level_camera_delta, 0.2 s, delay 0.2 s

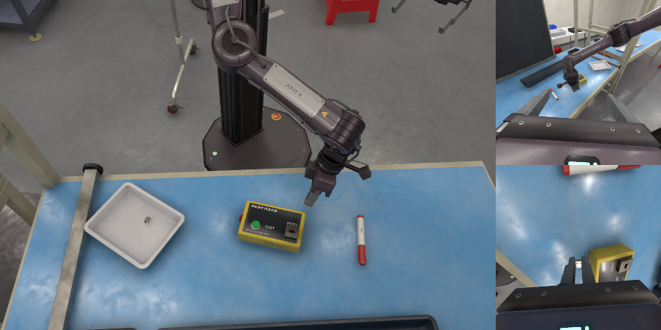R 171 875 484, -24 94 -24, -19 -29 -94, 11. L 391 509 754, -64 43 -63, -67 8 74, 110. Camera 923, 0 83 56, 100 -1 0

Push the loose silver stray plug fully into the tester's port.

R495483495475523494489 L500500500500500500500
